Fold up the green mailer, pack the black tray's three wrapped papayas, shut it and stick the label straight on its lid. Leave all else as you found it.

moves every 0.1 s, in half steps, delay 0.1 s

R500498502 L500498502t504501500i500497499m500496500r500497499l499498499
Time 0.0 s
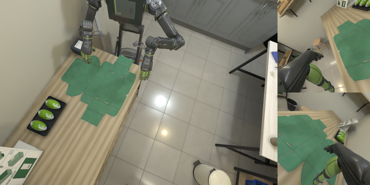C571 R431726400500600500479500402096t515488623i521606624m504606625r487607622l472604602e409735465 L530714363501600501521499598096t515512623i521394624m504394625r487393622l472396602e596698420

Lt515502499i501493497m500486496r498486495l497496497
Lt515502499i502494498m500486496r497486494l496496498
Lt514501499i503494498m501486495r497487494l496496498
Lt511500499i502494497m501486494r498487492l497496497
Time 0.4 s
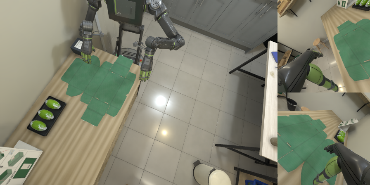C571 R431726400500600500479500402096t515488623i521606624m504606625r487607622l472604602e409735465 L530714363500600501521499598096t529514622i523389622m504380622r485380617l469393600e596698420

Lt512500498i501494497m500486493r499487492l498496497
Lt514500497m500487492r499488491
Lt514500496i501494497m500489493r499489490
Lt513500496i501494496m500492495r499489490l498496497
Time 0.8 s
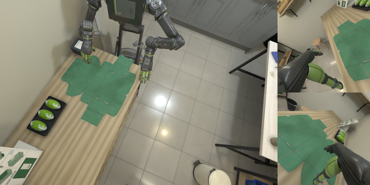C571 R431726400500600500479500402096t515488623i521606624m504606625r487607622l472604602e409735465 L530714363500600501521499598096t545514620i524383619m504363613r483364606l466389598e596698420

Lt512499496i500495496m500495497l498496497
Lt509499497i500495497m500496498l499496497
Lt509499497i500494497m500496498r500499498l499496496
Lt508499497i501495496m500496497r500498498l499496496
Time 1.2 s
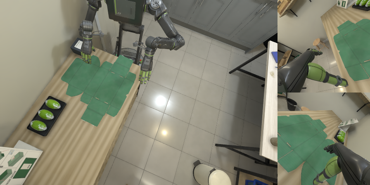C571 R431726400500600500479500402096t515488623i521606624m504606625r487607622l472604602e409735465 L530714363500600501521499598096t561513615i524377616m504354608r483355598l465384594e596698420

Lt509499496i501495496m500496497r500497496
Lt512498494i501495496m500496497l499497496
L499496504t512498494l499497496
Lt512498493i500495496m500497497
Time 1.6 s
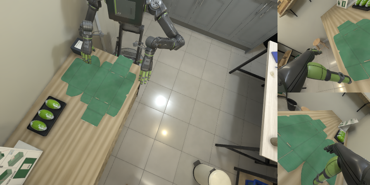C571 R431726400500600500479500402096t515488623i521606624m504606625r487607622l472604602e409735465 L530714363501600501521499598096t575511608i525376615m504349605r483353596l464382592e596698420

L499494504t512497492i500495496m500497497
L499496504t513497491i500495496l499497496
Lt511497491i501495496
Lt510496491i501495496
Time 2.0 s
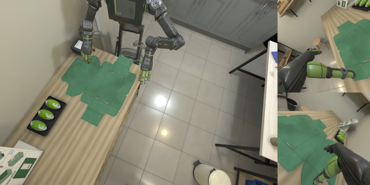C571 R431726400500600500479500402096t515488623i521606624m504606625r487607622l472604602e409735465 L530714364500600501521499598096t589508599i525375614m504347602r483353596l464382591e596697420

Rt515498500i501508497m500511498r499512496l498506496 Lt509496491i501495496l499497496
Ri502506497m500514496r498514495l496504498 Lt507497493i500495496
Rt516499499i503506498m501514496r497514494l495503498 Lt505498495i500495496
Rt515499498i502506497m501514494r497513493l496503497 Lt505498495i500495496l499497496
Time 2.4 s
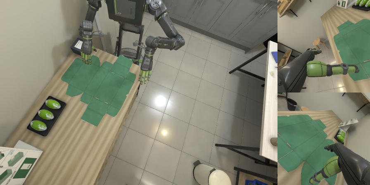C571 R431726400500600500479500402096t530486622i523610623m504620622r486620617l468608600e409735465 L530714364500600501521499598096t600503588i525372612m504346602r483353596l464381590e596697420

Rt514500497m500514493r498513492l498504497 Lt506497494i500495496
Rt515500497i500506497m500514493r499512491l498505495 Lt507496492i501495496
Rt513500497i501507496m500512493r499512490l498506494 Lt508495489i501495496l498497496
Rt511500497i501506496m500509494r499511490l498506495 Lt509494486i501495495l498497496
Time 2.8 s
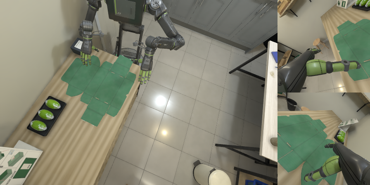C571 R431726400500600500479500402096t549486619i524619618m504637614r483637606l465614595e409735465 L530714364500600501521499598096t608499578i526366608m504346602r483353596l463380589e596697420

Rt513501495i501505496m500507495r499508492l497508492 Lt508494487i500495496l499497496
Rt514501495i501508495m500505497l498506493 Lt507494487i500495495l499497496
Rt512501495i501510493m500504498l499503496 Lt506494487l499497496
Rt509501496i501508494m500504498r500501499l499503496 Lt505494486i501496495l499497496
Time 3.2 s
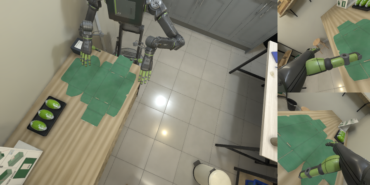C571 R431726400500600500479500402096t563487613i525627613m504645609r482644598l463620589e409735465 L530714364500600501521499598096t617492563i526362603m504346602r483353595l462379588e596697420

Rt512502494i500505496m500504497 Lt504493486i501496495l499497496
Rt513502493m500504497 Lt503494487i501496495l499497496
Rt512503493i500505496m500504497l499503496 Lt502495490l499497496
R499496504t512503492i500505496m500504497 Li500499499l499497496
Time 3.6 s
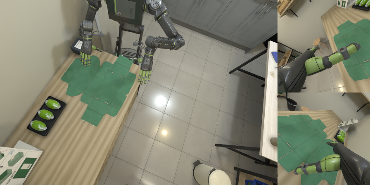C571 R431726400500600500479500402096t578490606i526633608m504650605r482645597l463620589e409735465 L530714364500600501521499598096t622484546i527357597m504346602r483353595l462378586e596697420

Rt512503491i501505495m500502497 Lt501498497l499497496
Rt512504491l499503496
R499498504t511504490i501504495
Rt511505489i500504495
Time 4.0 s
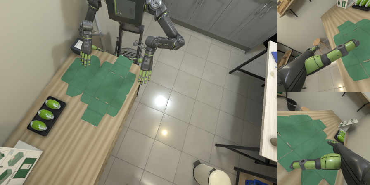C571 R431726400500600500479500402096t595494593i526637605m504653602r482645597l463621588e409735465 L530714364500600501521499598096t623481541i527357597m504346602r483353595l461375584e596697420

Rt510505489i500504495l499503496
Rt508504490 B500502499
Rt507504491i501504495 B500507496
Rt506504492l498503496 B500513491
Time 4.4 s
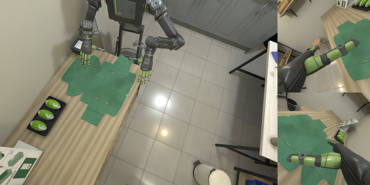C571 R431726400500600500479500402096t606499581i526638603m504653601r482645597l462623586e409735465 L530714363501600501521499598096t623481541i527357597m504346602r483353595l461375583e597697420

Rt505503493i501504495m500500501 B499520487
Rt506504490i500504495 B499527483
Rt507505488i500504495 B500533479
Rt506506487i500504495 B500539475
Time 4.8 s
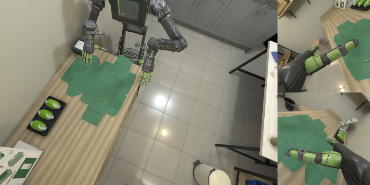C571 R436726402500600500474500403096t613504570i526639602m504653602r482645597l461625583e416735467 L533714361501600501525499597096t623481541i527357597m504346602r483353595l461375583e602697415

Rt506506487i500504495 B500544472
Rt505506488 B500549469
Rt504506489i501504495 B500553466
Rt503507488i501504495 B500557463
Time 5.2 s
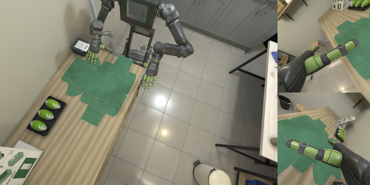C571 R447726403500600500466500406096t620513553i526640601m504653602r482645597l461625582e431735470 L540714354501600501534499594096t623481541i527357597m504346602r483353595l461375583e612698403

Rt502505490i501504495 B500560461
Ri500504495 B500563460
Rt501501497i500504495 B500565459
Ri500504495 B500565458
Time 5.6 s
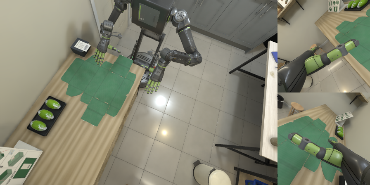C571 R463726404500600500454500411096t623518542i527644597m504653602r482645597l461625582e459735472 L549714342501600501546499589096t623481541i527357597m504346602r483353595l461375583e628697379

B501566458
Ri500501499 B501566458
B500565458
B500563459
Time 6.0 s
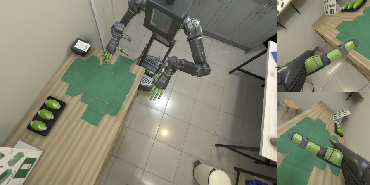C571 R477726402500600500444500417096t623519541i527646594m504653602r482645597l461625582e477735472 L555714332501600501556499583096t623481541i527357597m504346602r483353595l461375583e636697362

B500561461
B500558463
B500554465
B500550468
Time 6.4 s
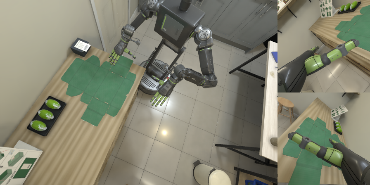C571 R493726399500600500434500425096t623519541i527646594m504653602r482645597l461625582e505735467 L561714319501600501566499575096t623481541i527357597m504346602r483353595l461375583e646698336

B500545471
B500540474
B500534478
B500528482
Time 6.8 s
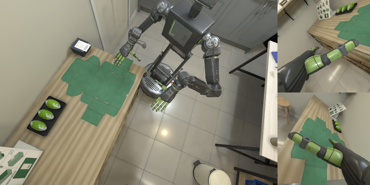C571 R501726396500600500429500430096t623519541i527646594m504653602r482645597l461625582e516735464 L563714311501600501571499570096t623481541i527357597m504346602r483353595l461375583e649697324

B499522486
B499516490
B500509494
B500504497
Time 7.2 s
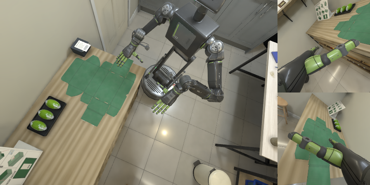C571 R505726395500600500426500433096t623519541i527646594m504653602r482645597l461625582e524735462 L565714307501600501574499567096t623481541i527357597m504346602r483353595l461375583e651697315

B501504496
B502509491
B504516484
B505522478
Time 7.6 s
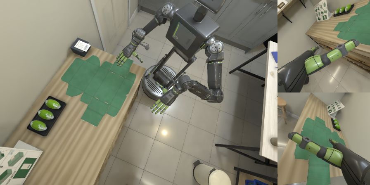C571 R505726396500600500424500434096t623519541i527646594m504653602r482645597l461625582e526735461 L563713307501600500575499566096t623481541i527357597m504346602r483353595l461375583e650697313

B506528472
B507533467
B509537462
B511542458
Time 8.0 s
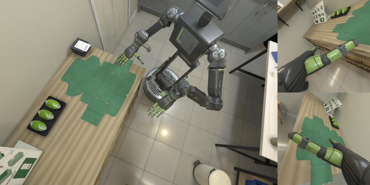C571 R509726394500600500418500443096t623519541i527646594m504653602r482645597l461625582e537735457 L557714300501600500582499558096t623481541i527357597m504346602r483353595l461375583e644698296

B512546453
B513550448
B514554445
B514557442
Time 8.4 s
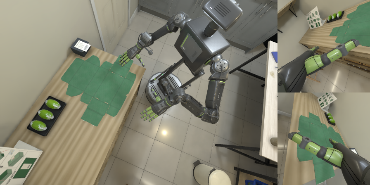C571 R512726392500600500411500454096t623519541i527646594m504653602r482645597l461625582e547735452 L548714292501600500589499546096t623481541i527357597m504346602r483353595l461375583e635698280

B515560439
B516562437
B517564435
B518565434
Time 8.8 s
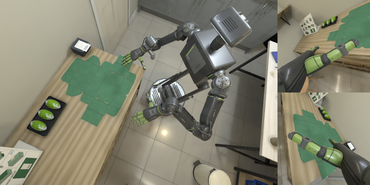C571 R518726388500600500404500471096t623519541i527646594m504653602r482645597l461625582e562735441 L534714284501600500596499529096t623481541i527357597m504346602r483353595l461375583e618698256

B518566433
B518566432
B518565432
B518565433
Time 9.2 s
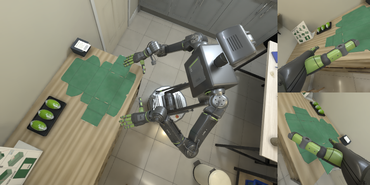C571 R522726382500600500400500494096t623519541i527646594m504653602r482645597l461625582e579735422 L514714277501600500600499507096t623481541i527357597m504346602r483353595l461375583e587698229

B517564435
B517562437
B516560439
B515558441
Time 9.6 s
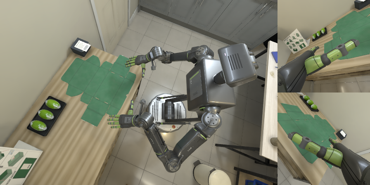C571 R525726376500600500401500513096t623519541i527646594m504653602r482645597l461625582e588735405 L497714275501600500599499487096t623481541i527357597m504346602r483353595l461375583e559698214

B514555444
B513551448
B512546452
B510542457
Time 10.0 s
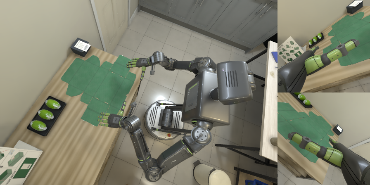C571 R527726372500600500404500529096t623519541i527646594m504653602r482645597l461625582e594735389 L483714275501600500596499472096t623481541i527357597m504346602r483353595l461375583e534697206

B509538462
B508533467
B507527472
B505522478
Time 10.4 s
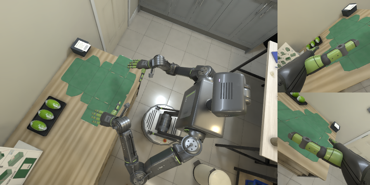C571 R527726369500600500407500537096t623519541i527646594m504653602r482645597l461625582e596735381 L475714277501600499593499463096t623481541i527357597m504346602r483353595l461375583e521697203

B503516484
B502510489
B501505495
hold
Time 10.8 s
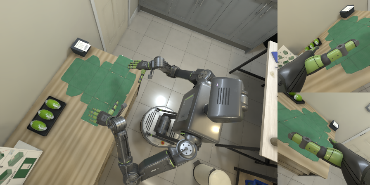C571 R528726367500600500409500542096t623519541i527646594m504653602r482645597l461625582e597735376 L471714278501600499591499459096t623481541i527357597m504346602r483353595l461375583e512697202

hold
hold
hold
hold
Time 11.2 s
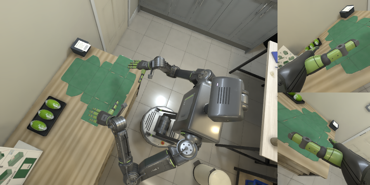C571 R528726368500600500409500542096t623519541i527646594m504653602r482645597l461625582e596735375 L471714278501600499591499459096t623481541i527357597m504346602r483353595l461375583e512697202

B501507501
B502520502
B503534504
B504542505
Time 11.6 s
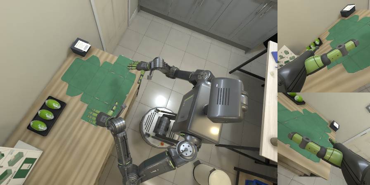C571 R525726364500600499409500541096t623519541i527646594m504653602r482645597l461625582e594735372 L469713275501600499591499459096t623481541i527357597m504346602r483353595l461375583e510697198

B504541505
B503533504
B502518502
hold
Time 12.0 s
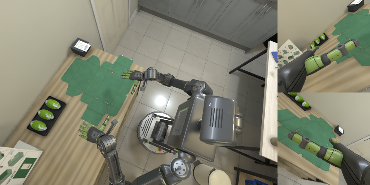C571 R514726345501600501408500540096t623519541i527646594m504653602r482645597l461625582e584735357 L459715255502600500592499461096t623481541i527357597m504346602r483353595l461375583e503697182

hold
hold
hold
hold
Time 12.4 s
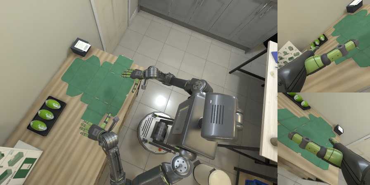C571 R516726349500600500408500540096t623519541i527646594m504653602r482645597l461625582e585735357 L461713259501600499592499460096t623481541i527357597m504346602r483353595l461375583e502697182

hold
hold
hold
hold
